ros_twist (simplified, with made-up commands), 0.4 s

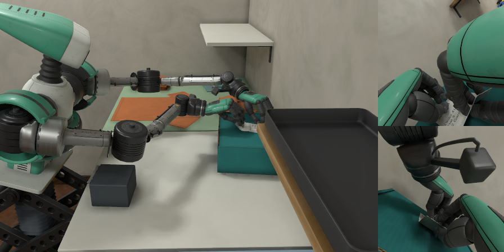R 699 170 925, 72 -2 -69, 69 -3 72, 0, tips 15 41 123, 20 51 125, 4 51 125, -12 44 120, -27 49 109. L 778 166 917, 34 -37 -86, -59 64 -50, 3, tips 15 -39 124, 21 -57 125, 4 -57 125, -12 -57 122, -28 -59 109. Base. Camera 574 -1029 1418, -5 92 -40, 100 5 0

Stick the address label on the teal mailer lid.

right_twist: {linear: {x: 0.000, y: 0.000, z: 0.000}, angular: {x: 0.00, y: 0.00, z: 0.00}}
right_gripper: {position: 0.000}
right_thumb: {thumb_x: 0.000, thumb_y: 0.000, thumb_z: 0.000}
right_index: {index_x: 0.000, index_y: 0.000, index_z: 0.000}
right_middle: {middle_x: 0.000, middle_y: 0.000, middle_z: 0.000}
right_ring: {ring_x: 0.000, ring_y: 0.000, ring_z: 0.000}
right_little: {little_x: 0.000, little_y: 0.000, little_z: 0.000}
left_twist: {linear: {x: 0.000, y: -0.002, z: -0.005}, angular: {x: 0.00, y: 0.00, z: 0.00}}
left_gripper: {position: 0.007}
left_thumb: {thumb_x: 0.000, thumb_y: 0.005, thumb_z: 0.004}
left_index: {index_x: 0.000, index_y: 0.000, index_z: 0.000}
left_middle: {middle_x: 0.000, middle_y: 0.000, middle_z: 0.000}
left_ring: {ring_x: 0.000, ring_y: 0.000, ring_z: 0.000}
left_little: {little_x: 0.000, little_y: 0.000, little_z: 0.000}
cmd_vel: {linear: {x: 0.000, y: 0.000}, angular: {z: 0.000}}
